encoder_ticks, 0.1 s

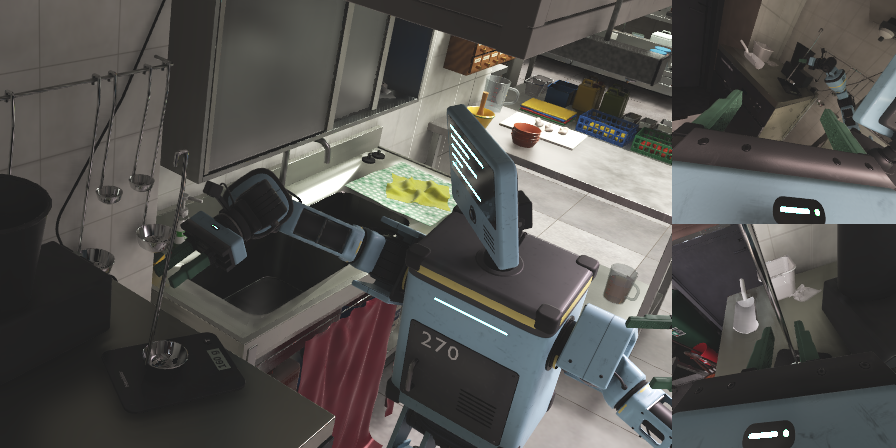R joints 129 45 -87 81 -121 67 47, 656 -339 225, 92 -13 -37, -13 -99 1, 30. L joints 46 70 39 121 -57 75 20, 275 346 257, 63 -77 -7, -74 -63 26, 110. Torso joints 507. Camera 1466 417 936, -77 -44 -46, -56 81 17
3510,2564,1063,2973,666,2808,2578,30,2576,2842,2488,3425,1395,2905,2276,110,507

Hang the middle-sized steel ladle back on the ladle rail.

3504,2551,1064,2941,667,2795,2562,24,2576,2842,2488,3426,1395,2905,2276,110,507
